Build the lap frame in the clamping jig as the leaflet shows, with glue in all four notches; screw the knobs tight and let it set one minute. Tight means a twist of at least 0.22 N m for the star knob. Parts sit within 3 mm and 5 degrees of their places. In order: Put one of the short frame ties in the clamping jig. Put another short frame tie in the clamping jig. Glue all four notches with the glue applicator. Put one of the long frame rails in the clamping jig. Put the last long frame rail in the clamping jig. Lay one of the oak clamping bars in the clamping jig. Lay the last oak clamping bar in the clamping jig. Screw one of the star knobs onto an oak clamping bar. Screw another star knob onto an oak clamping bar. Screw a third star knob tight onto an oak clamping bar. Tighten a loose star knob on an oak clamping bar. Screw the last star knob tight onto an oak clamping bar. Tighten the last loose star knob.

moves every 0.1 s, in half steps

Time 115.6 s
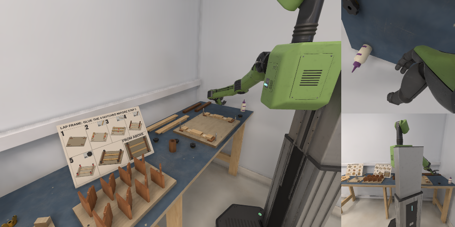C522 R626605606579484560504598522057t515511624i524583626m506583625r490540567e623559521

R443498506530516548500
R445498507529516547500
R446496505527516545500
R450496505524516542500
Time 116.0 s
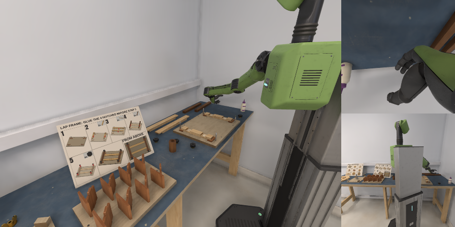C522 R613605607589503546473585546057t515511624i524583626m506583625r490540567e617558522

R458496505520514536500
R476500503512508521500
hold
R500500500
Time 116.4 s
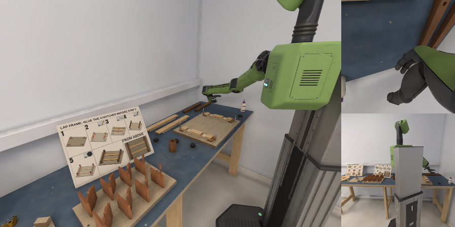C522 R609606608590512542465577554057t515511624i524583626m506583625r490540567e615557522

hold
R500498500500500500500
hold
B500500503
B500500513
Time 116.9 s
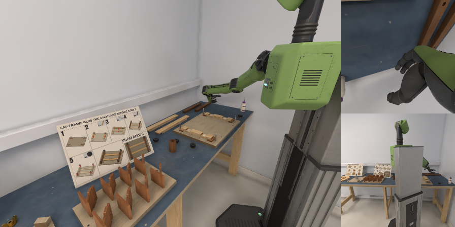C522 R608606608590512542465577553057t515511624i524583626m506583625r490540567e615557522

B500500528
R496500499 B500500543
R494500498 B500500555
R495500496 B500500565
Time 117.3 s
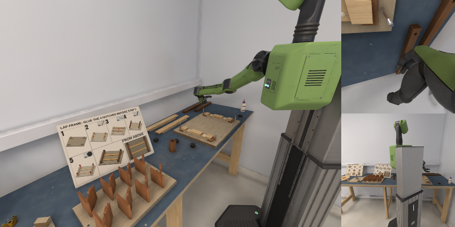C522 R581606603583512554458577548057t515511624i524583626m506583625r490540567e601557519

R497498497 B500500571
B500500574
B500500574
B500500571
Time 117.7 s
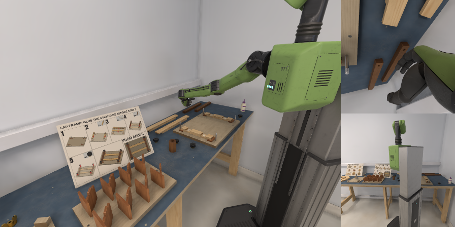C522 R539606587570512571449577538057t515511624i524583626m506583625r490540567e578557510

B500500565
B500500555
B500500543
R501500501 B500500530
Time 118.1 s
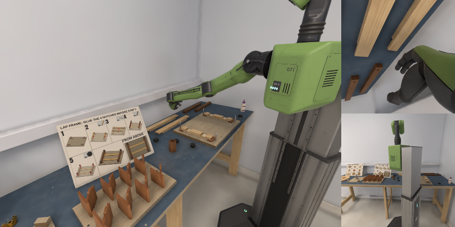C522 R512605570558512581443577530057t515511624i524583626m506583625r490540567e561557500

R503500503 B500500515
R504500504
hold
hold
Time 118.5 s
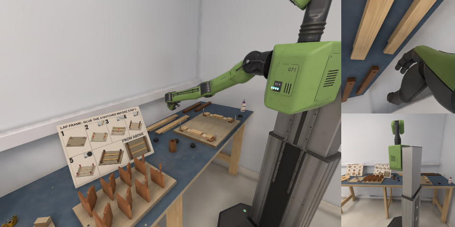C522 R510606569557511581443577529057t515511624i524583626m506583625r490540567e558557498

hold
hold
R491500492499504511500
R478504485499508523500
